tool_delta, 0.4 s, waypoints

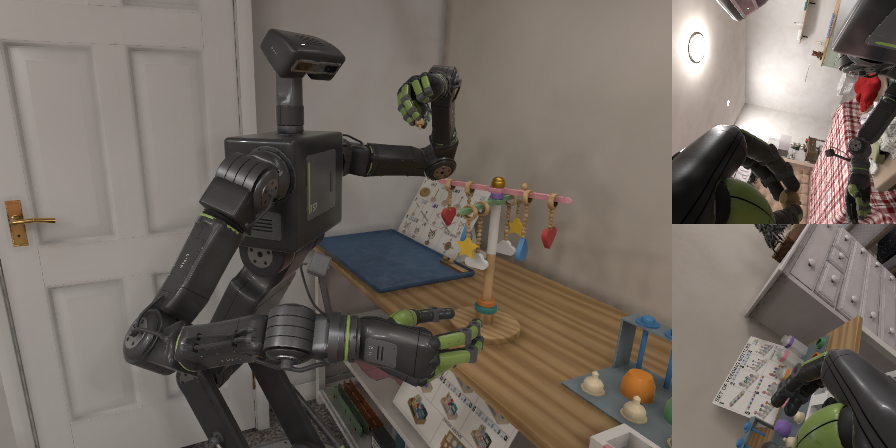R 164 284 536, 84 0 55, 54 8 -84, 30, tips 15 24 125, 24 69 126, 6 69 125, -10 40 66, -22 39 59. L 173 40 950, 4 64 -77, 80 43 40, 8, tips 16 -37 123, 23 -59 124, 6 -60 124, -10 -43 56, -22 -42 51. Base. Camera 1383, 0 27 96, 100 0 0

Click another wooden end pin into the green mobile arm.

R500499500500500500501t500500500i500501500m500499500r500500499l500500500 L514588556458539499492t500481492i498508497m500511495r500500500l500500500 B500500500
